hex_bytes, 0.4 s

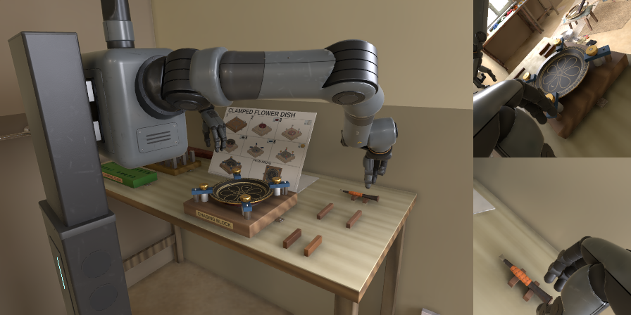R 403 380 923, -2 100 9, 48 -6 87, 27, tips 17 25 123, 26 69 124, 6 68 125, -13 40 66. L -102 305 1160, 0 100 3, -59 -2 81, 61, tips 16 -8 124, 27 -86 125, 6 -86 125, -13 -41 67. Base. Camera 469, -1 29 96, 100 4 0

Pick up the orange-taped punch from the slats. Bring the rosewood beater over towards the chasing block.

9329C192879A83B914B8E7FA7BD8147FB80080D80082F8108047F681272DC737597BD7D41F75BB800800800800800800800800800800800800800800800
